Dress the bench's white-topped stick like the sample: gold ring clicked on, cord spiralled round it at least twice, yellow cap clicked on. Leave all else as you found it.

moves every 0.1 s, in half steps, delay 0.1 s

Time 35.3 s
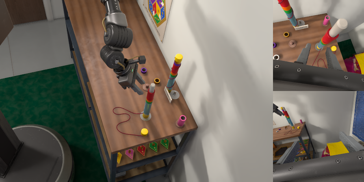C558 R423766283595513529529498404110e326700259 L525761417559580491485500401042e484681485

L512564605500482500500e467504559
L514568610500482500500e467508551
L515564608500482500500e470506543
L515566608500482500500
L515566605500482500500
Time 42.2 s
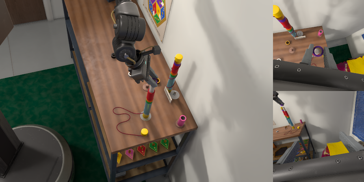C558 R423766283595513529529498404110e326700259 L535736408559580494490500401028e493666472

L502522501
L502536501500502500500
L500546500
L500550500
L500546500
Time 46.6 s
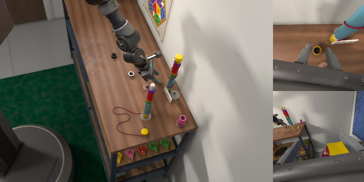C558 R423765283595513529529498404110e326700259 L550799456561579502504500400042e477695483

L504522501
L503512500
hold
hold
L502502501500500500460
L502502501500500500460
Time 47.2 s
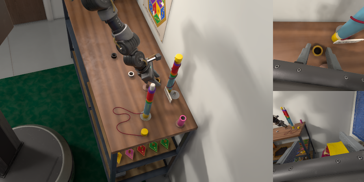C558 R423765283595513529529498404110e326700259 L550803456561579502505499400042e476699479

L500502500500500500460
L500502500500500500460
hold
hold
L500504500
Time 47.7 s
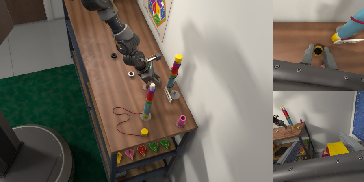C558 R423765283595513529529498404110e326700259 L550803456561579502505499400027e476699479

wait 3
L498496499
L496488499e509478513
L494472498e512466526
L491458492
L487438481500502500500
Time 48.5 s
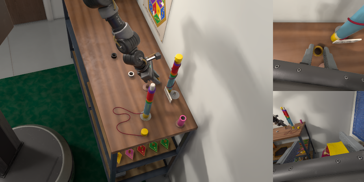C558 R423765283595513529529498404110e326700259 L550801456561579503505499400027e477696481

L485420471500504500500
L484410460502506501500
L484404449502506501500
L484400439500506500500
L485396434500508500500
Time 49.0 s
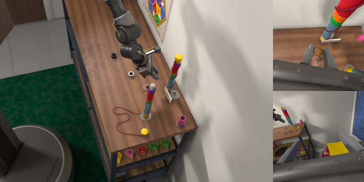C558 R423765283595513529529498404110e326700259 L546781448561579501502500400027e480683491

L485396434500508500500e521446503
L485396434500508500500e524448494
L484398436500508500500e526448483
L484400433502508501500e528452471
L484408433502506501500
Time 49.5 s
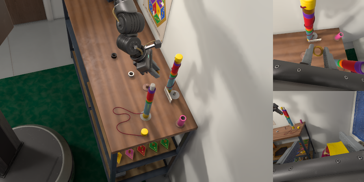C558 R423765283595513529529498404110e326700259 L542755432562579496495500400027e485671492

L485418432500504500500
L484436430500504500500
L484456430
L486480440
L489494451
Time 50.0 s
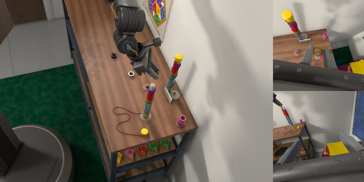C558 R423766283595513529529498404110e326700259 L537736416561579494491500400027e491664480

L492504467
L494506479500502500500
hold
hold
L500502500
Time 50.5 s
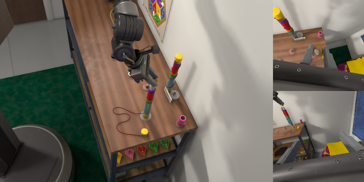C558 R423766283595513529529498404110e326700259 L535735408561579494490500401027e493664472

hold
hold
hold
L500506500
L499510502500500503500
L499518502
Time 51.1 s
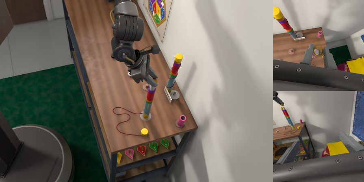C558 R423766283595513529529498404110e326700259 L535735408561579494490500401027e493664472

L500522500
L500530500
L502532501
L499534502
L502532501
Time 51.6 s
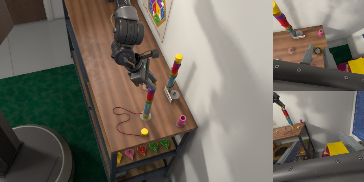C558 R423766283595513529529498404110e326700259 L535741408560580494490500401027e493667472

L500530500
L502526501
L500524500
L502526501
hold
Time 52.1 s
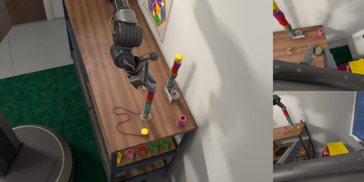C558 R423765283595513529529498404110e326700259 L535745408562578494490500400027e492670473

hold
L502530501
L502534501
hold
hold
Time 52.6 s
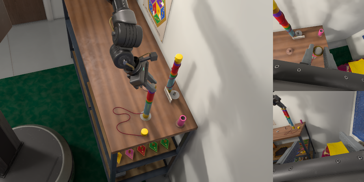C558 R423765283595513529529498404110e326700259 L535745408562578494490500400028e492670473

hold
L502538501
L502540501
L502540501
hold
hold
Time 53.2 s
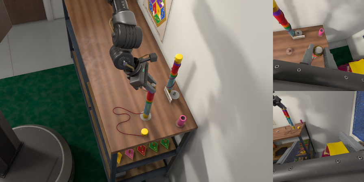C558 R423765283595513529529498404110e326700259 L535746408562578494490500400027e491671473

L500518500e504492498
L499508502500502506516
L500506500
hold
hold
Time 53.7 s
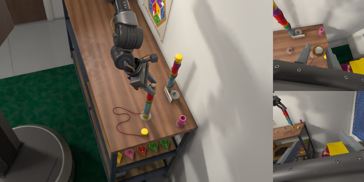C558 R424766283595513529529498404110e325700259 L536747408561579494490500401043e492670472

L494498500
L489500501
L480502501
L463508503
L449512501500498500500
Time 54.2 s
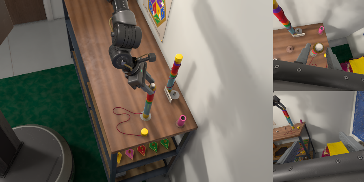C558 R423765283595513529529498404110e325700259 L533746408560579494489500401043e492670473

L445532490500494500500
L454552476500492500500
L474580459500488500500
L494598449502484501500
L510610445502482501500
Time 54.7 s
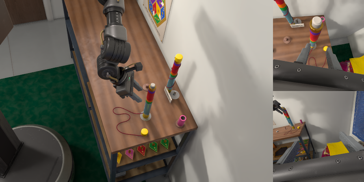C558 R423765283595513529529498404110e325700259 L522758403561579497496500400043e491678465

L520610446500482500500
L526610449498484499500e478546409
L529604451498484499500
L528594458500486500500
L524582466500488500500
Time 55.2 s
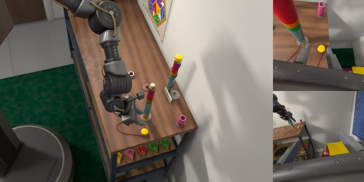C558 R423765283595513529529498404110e326700259 L528784390560580507511500401043e485692443

L517556480
L511532491
L506514500
hold
hold
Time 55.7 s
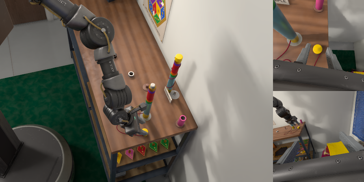C558 R423765283595513529529498404110e326700259 L531794387560580509515500401043e479698431

hold
hold
hold
L503510500
L506520500
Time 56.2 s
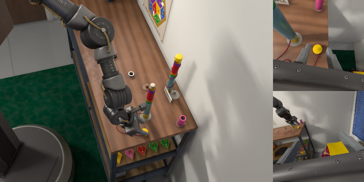C558 R423766283595513529529498404110e326700259 L531794387560580509515500401043e479698431

L507534501
L511542499
L508538499
L507526498498498499500
L504512501
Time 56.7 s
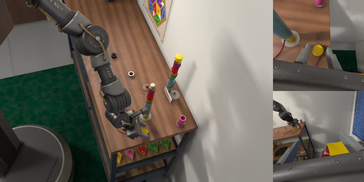C558 R423766283595513529529498404110e326700259 L533802386560580509515500401043e475703426

hold
hold
L500504500500500500460
L501504498500500500460
L500504500500500500460
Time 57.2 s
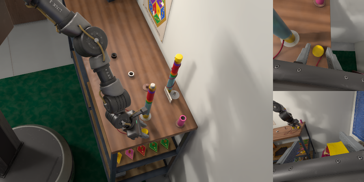C558 R423765283595513529529498404110e326700259 L533803387560579509516500401043e473703425

L500504500500500500462
hold
hold
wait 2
L498494499
L496482499
